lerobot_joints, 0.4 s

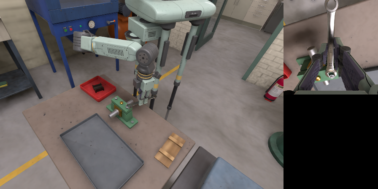R joints -7 110 -73 110 -65 98 -58, 393 392 104, 0 0 -100, -1 100 0, 13. Torso joints 612. Base. Camera 687 808 620, -42 -60 -69, -86 50 8
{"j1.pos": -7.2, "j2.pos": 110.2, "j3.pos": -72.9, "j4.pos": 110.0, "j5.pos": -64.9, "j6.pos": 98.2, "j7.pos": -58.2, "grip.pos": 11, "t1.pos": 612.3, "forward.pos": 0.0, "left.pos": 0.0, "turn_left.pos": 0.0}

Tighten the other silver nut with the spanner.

{"j1.pos": -8.4, "j2.pos": 111.5, "j3.pos": -75.2, "j4.pos": 106.6, "j5.pos": -64.9, "j6.pos": 97.2, "j7.pos": -50.9, "grip.pos": 0, "t1.pos": 612.4, "forward.pos": 0.0, "left.pos": 0.1, "turn_left.pos": 0.0}
